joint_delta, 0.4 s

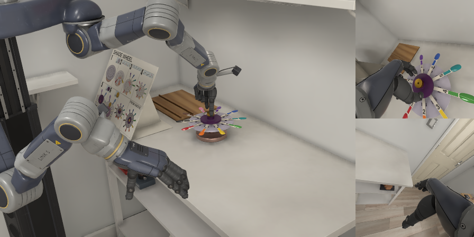R joints 2 42 -9 87 31 -92 -19, 568 -68 1009, 1 13 -99, 77 63 9, 96, tips 15 -12 123, 21 106 124, 4 106 125, -13 107 122, -28 104 102. L joints 7 102 129 91 27 31 -102, 300 560 911, 0 0 -100, 63 -78 0, 56, tips 15 -12 124, 23 -82 125, 6 -83 125, -10 -40 66, -21 -39 60. Torso joints 616. Base. Camera 1067 -600 1496, -57 71 -41, 80 60 -7

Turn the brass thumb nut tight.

R500500500499500500500500 L412561454529481588535524t500513500i500488500m500489500r500500500l500500500 B500500500
